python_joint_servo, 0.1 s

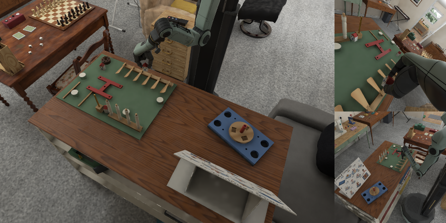R joints 25 5 124 -27 -107 42, 447 -246 1012, -2 9 -100, 18 -98 -10, 13, tips 19 33 148, 21 76 150, 9 54 76, -13 52 67. Torso joints 759. Base. Camera 1226 194 1851, -53 -20 -82, -38 92 2
arm.servo_j([0.429, 0.081, 2.159, -0.465, -1.868, 0.735])
arm.gripper.move(0.013)
arm.move_thumb(0.019, 0.033, 0.148)
arm.move_index(0.021, 0.076, 0.150)
arm.move_middle(0.009, 0.054, 0.076)
arm.move_ring(-0.013, 0.052, 0.067)
torso.move(0.759)
base.move(0.000, 0.000, 0.000)

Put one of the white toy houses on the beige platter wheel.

arm.servo_j([0.315, 0.055, 2.197, -0.443, -1.878, 0.709])
arm.gripper.move(0.000)
arm.move_thumb(0.021, 0.042, 0.147)
arm.move_index(0.022, 0.068, 0.148)
arm.move_middle(0.009, 0.055, 0.076)
arm.move_ring(-0.013, 0.051, 0.068)
